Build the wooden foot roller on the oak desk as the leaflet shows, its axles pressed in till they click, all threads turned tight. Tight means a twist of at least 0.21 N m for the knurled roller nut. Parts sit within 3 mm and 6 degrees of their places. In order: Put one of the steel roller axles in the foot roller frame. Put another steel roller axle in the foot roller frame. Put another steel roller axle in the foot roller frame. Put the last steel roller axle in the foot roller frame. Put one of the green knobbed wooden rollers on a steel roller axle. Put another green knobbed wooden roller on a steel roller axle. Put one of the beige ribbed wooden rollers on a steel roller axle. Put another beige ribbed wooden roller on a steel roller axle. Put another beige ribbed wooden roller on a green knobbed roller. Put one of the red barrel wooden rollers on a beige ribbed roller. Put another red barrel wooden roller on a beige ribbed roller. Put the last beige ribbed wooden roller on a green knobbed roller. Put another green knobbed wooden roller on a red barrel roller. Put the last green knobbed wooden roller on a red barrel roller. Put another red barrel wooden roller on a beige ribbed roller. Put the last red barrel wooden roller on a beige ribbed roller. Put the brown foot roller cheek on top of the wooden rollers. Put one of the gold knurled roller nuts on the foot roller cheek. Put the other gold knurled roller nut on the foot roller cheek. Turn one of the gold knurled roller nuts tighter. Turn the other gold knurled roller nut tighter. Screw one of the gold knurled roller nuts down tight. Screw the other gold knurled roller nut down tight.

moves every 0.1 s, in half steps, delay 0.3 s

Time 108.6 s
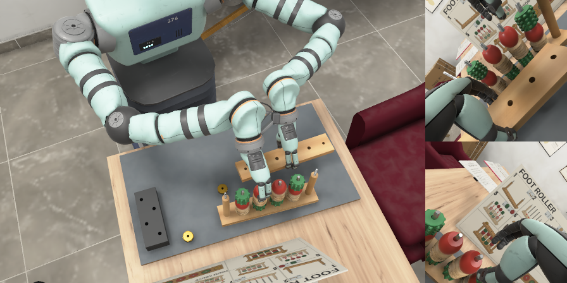C560 R515728354500600497525497403043t512512604i518567605m503567605e437702384 L536747384500600500469500595050t513491605i517429605m504428605e570713470

R423498472t500499500 L478418442498504500500
R433520475502500500500 L477430436498504500500
R441546478 L474460424500504500500
R444568480 L471488419498504498500
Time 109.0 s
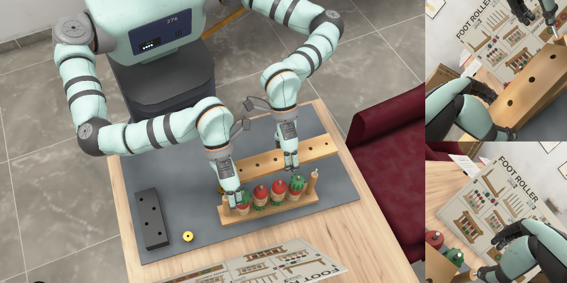C560 R497723346501600498525498403040t513513604i518566605m504566605e421702376 L532728372500600500471500596050t513491605i517429605m504428605e565702458

R444576480 L475502430498504498500
R444576480502500502500 L481504450t500472494i500518498
R446574482 L492502477
R450570483 L498498496
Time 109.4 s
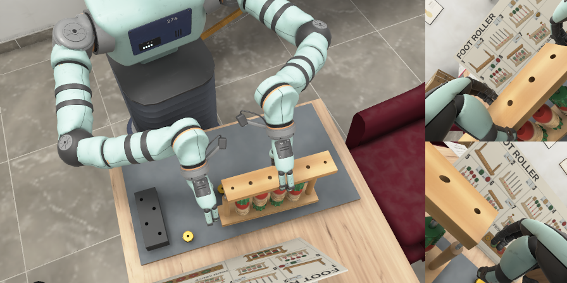C560 R484736341501600499525499403040t513513604i518566605m504566605e407709374 L527721355500600501474499597050t513491605i517429605m504428605e554698443

R461554488 L500498504498502500500
R471536493
R486518497
hold
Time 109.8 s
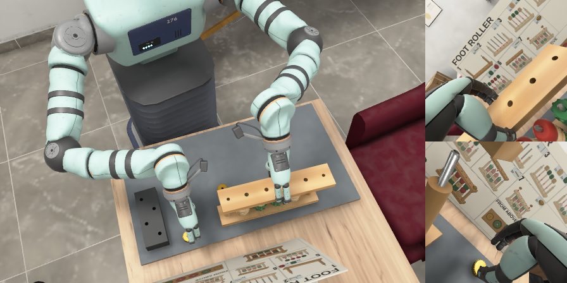C560 R473752336500600500525500403040t513513604i518566605m504566605e395719375 L525722350500600500475500597050t511491605i518429605m504428605e548697438

hold
hold
hold
hold
R502494502 Lt503472494
